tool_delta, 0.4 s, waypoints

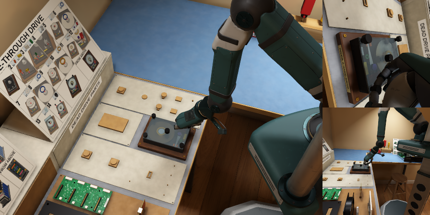R 99 1102 784, 14 90 41, -98 19 -9, 3, tips 18 33 105, 19 59 107, 6 44 73. Base. Camera 1145, 0 79 62, 100 0 0

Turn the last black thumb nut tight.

R501498500505515515497t503519490i503481489m500500496 B500500500
